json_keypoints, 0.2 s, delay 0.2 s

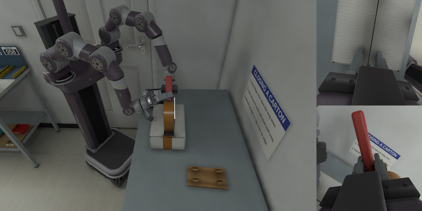R 581 43 276, 72 67 21, 36 -61 71, 27. L 526 123 121, 21 -38 -90, -87 -49 0, 33. Base. Camera 964 -606 868, -44 61 -66, 83 55 -4
{"right": {"points": [495.6, -37.2, 250.1, 573.1, 56.9, 259.3, 589.8, 28.3, 292.3]}, "left": {"points": [500.9, 168.3, 228.9, 503.2, 109.6, 121.0, 549.4, 135.5, 120.9]}, "base": [0.0, 0.0, 0.000]}

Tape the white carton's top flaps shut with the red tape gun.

{"right": {"points": [492.6, -31.0, 246.6, 572.2, 59.6, 260.1, 585.7, 36.8, 284.9]}, "left": {"points": [508.8, 170.8, 233.7, 509.2, 112.1, 125.7, 555.7, 138.1, 124.9]}, "base": [0.3, 0.0, 0.000]}
